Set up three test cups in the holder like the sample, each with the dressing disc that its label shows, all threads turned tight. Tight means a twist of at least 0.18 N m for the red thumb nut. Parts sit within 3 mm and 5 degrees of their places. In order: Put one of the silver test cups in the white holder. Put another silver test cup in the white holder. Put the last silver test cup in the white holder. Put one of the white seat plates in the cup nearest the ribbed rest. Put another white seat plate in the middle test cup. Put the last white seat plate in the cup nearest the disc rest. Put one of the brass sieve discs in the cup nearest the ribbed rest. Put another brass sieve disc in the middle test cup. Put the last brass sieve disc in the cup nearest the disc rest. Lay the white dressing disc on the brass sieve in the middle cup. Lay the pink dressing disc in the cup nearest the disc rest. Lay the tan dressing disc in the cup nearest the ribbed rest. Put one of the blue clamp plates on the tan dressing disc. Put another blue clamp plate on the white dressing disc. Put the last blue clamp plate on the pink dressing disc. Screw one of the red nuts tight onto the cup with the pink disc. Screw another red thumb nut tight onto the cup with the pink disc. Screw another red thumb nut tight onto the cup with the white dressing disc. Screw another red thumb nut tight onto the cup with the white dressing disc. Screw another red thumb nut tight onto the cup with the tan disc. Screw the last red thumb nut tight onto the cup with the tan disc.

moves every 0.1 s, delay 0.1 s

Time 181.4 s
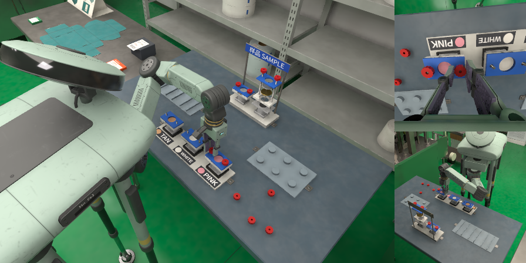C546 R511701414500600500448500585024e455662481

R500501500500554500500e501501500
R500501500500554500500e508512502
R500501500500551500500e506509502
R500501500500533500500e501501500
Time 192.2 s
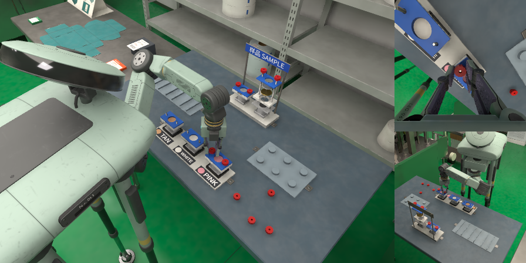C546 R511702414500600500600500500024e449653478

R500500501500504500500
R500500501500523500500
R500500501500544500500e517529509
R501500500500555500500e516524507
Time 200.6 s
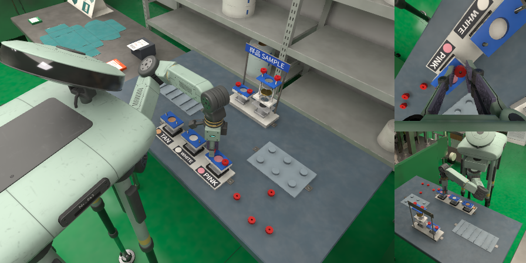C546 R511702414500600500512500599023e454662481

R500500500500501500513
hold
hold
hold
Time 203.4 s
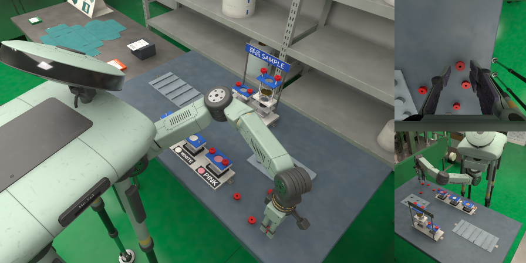C546 R558712345500600501426500433042e517656426

R500500501500500500500
R500501501
R499505501
R498510502
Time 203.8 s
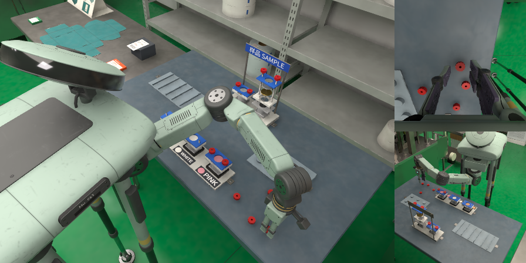C546 R558712345500600500426500433042e517656426

R498514503
R499517502
R499515500
R500511500
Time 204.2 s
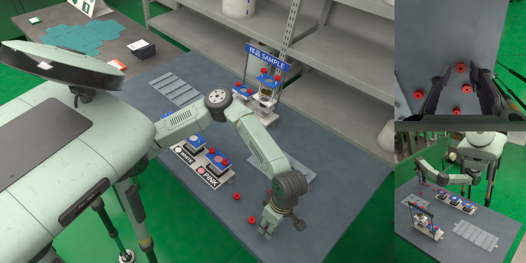C546 R557718346500600500426500433042e518659428

R500505500
R500502500
hold
R500500500500500500474
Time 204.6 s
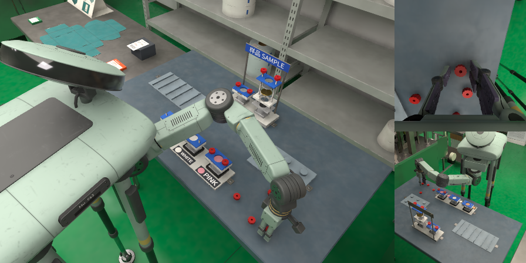C546 R557721346500600500426500433042e518660428

hold
hold
hold
hold
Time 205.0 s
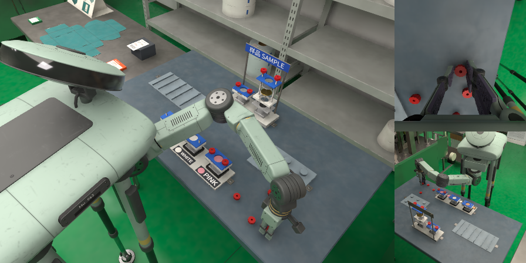C546 R557721346500600500426500433025e518660428

hold
hold
hold
hold
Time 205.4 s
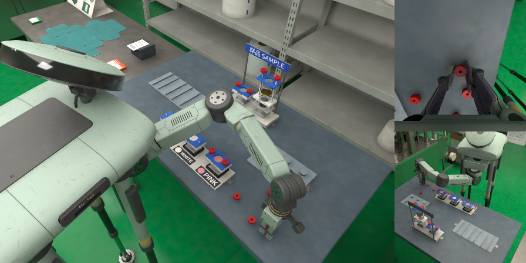C546 R557721346500600500426500433024e518660428

hold
R499494500
R498486501500498500500
R494476508500491500500e496498507
R489469516500483500500e491496516
R483468526500473500500e483487524
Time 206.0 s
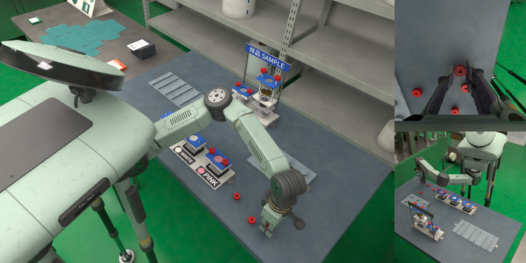C546 R556715348500600500430500429024e517658429

R477470533500465500500e480490531
R473476538500460501500e475492536
R472481540500457501500e470489536
R471484542501456501500e470495536
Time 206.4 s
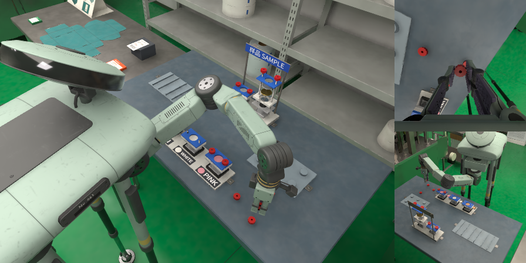C546 R547703361501600499470500405024e508654442

R470486542501455501500e465494536
R470489542500455501500e462494534
R470490542500455501500e461500534
R470492543500454501500e455498532
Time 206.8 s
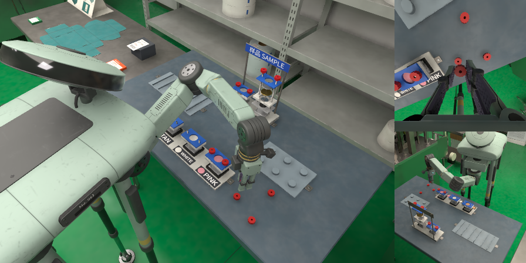C546 R534697378501600500534499406024e493651458

R471494542500455502500e448490527
R469494543500454501500e441488525
R469495543500454501500e447502525
R469498544500454501500e446506521
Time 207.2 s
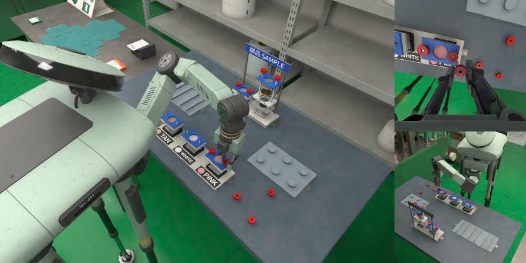C546 R521693396501600500585499447024e471649470

R471500542500455501500e441501515
R471501542500455501500e435496508
R472502540500457501500e436496503
R475506535500462501500e444498499
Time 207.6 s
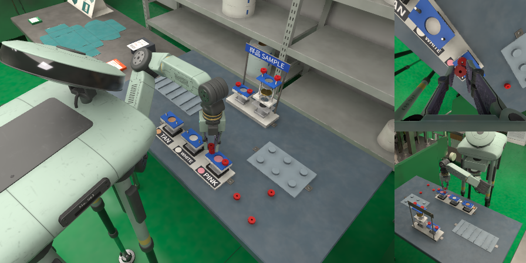C546 R509693415501600500599499512024e446650477

R481508528501470501500e457499497
R488510518501481501500
R494509508500491500500
R498506503
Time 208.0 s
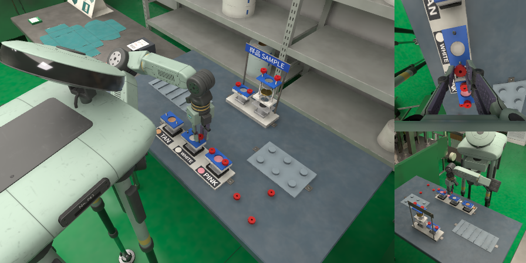C546 R500696427500600500584500554024e426650477

hold
hold
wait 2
R500501499
R500502499
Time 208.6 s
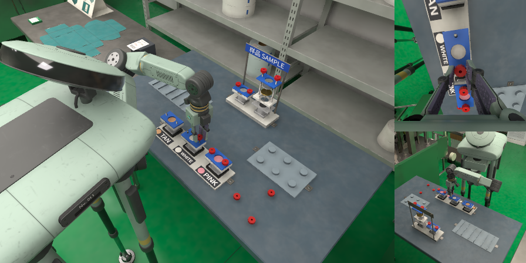C546 R499698427500600500583500556024e425651477

R500504500
R500504500
R500504500
R500504500
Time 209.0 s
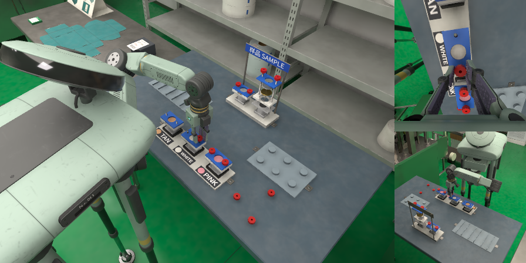C546 R499699427500600500583500556024e425651477

R500505500
R500504500
R500503500
hold
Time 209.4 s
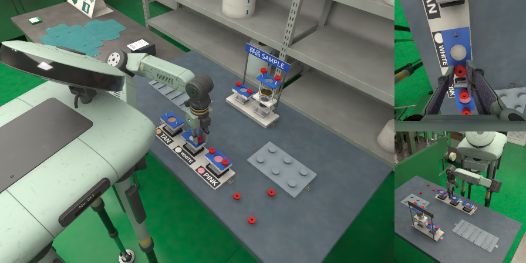C546 R499701427500600500583500556024e425652477

hold
R500501501500522500500
R500501501500545500500e518531515
R500501501500554500500e517527512
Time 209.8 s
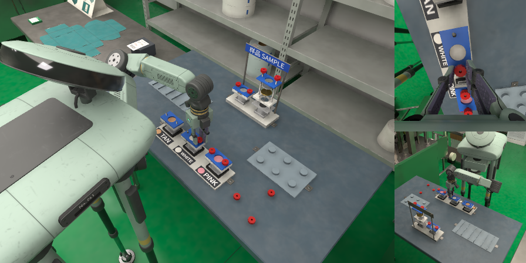C546 R499701427500600500589500546024e426654478

R500501501501556500500e510516507
R500501501501556500500e504507503
R500501501500555500500e500501500
R500501501500556500500e497496498
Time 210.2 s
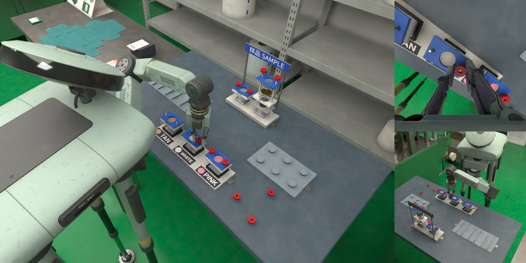C546 R499701427500600500595500468024e431662482

R501501501500555500500e498495498
R501501500500556500500e501501501
R501501500500556500500e503504502
R501501500500556499500e501502500
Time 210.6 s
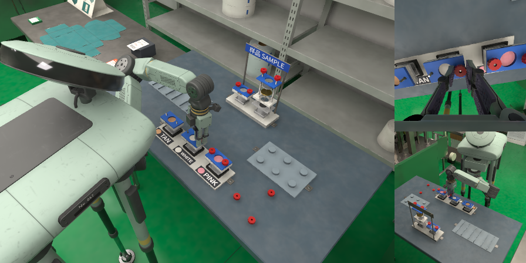C546 R499701427500600500542500409024e431661482

R501501500500556499500e499501500
R501501500500555500500e498497499
R501501500500556500500e500499500
R501501500500556500500e501502501
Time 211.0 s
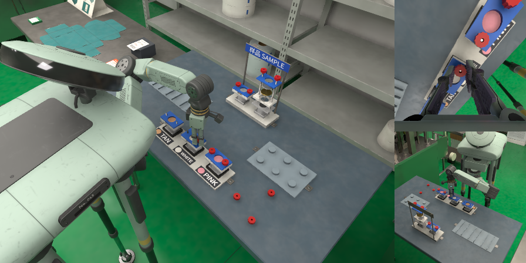C546 R499701427500600500463500407024e431661482

R500501500500555500500e500501501
R500501500500556500500e500500500
R500501500500556500500e498497499
R500501500500555500500e500499499
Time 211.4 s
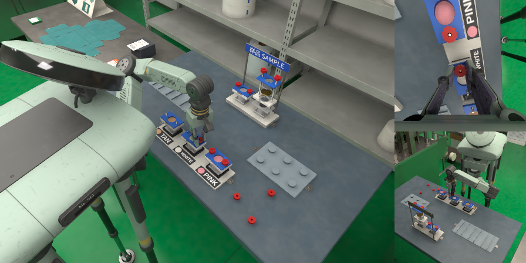C546 R500701427500600500407500464024e431662482

R500501499500556500500e501501500
R500501499500556500500e501501500
R500501500500556500500e500501500
R500501500500556500500e498497499
